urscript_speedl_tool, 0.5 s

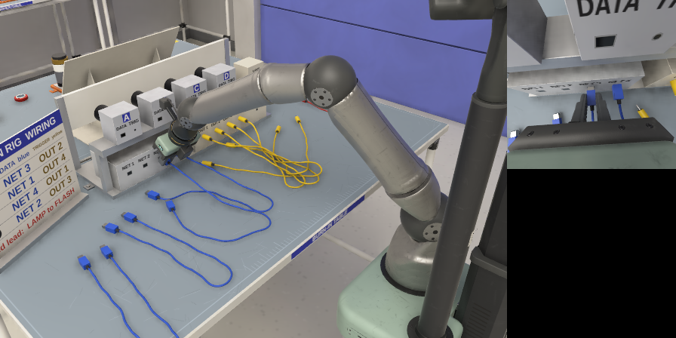R -251 690 1125, -45 80 41, 68 0 74, 15. Base. Camera 752, -1 54 84, 100 2 0

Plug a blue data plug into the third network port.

speedl(in_tool([0.017, -0.001, 0.013, 0.00, 0.00, 0.00]), a=5)
rq_move(255)
set_base([0.000, 0.000, 0.000])
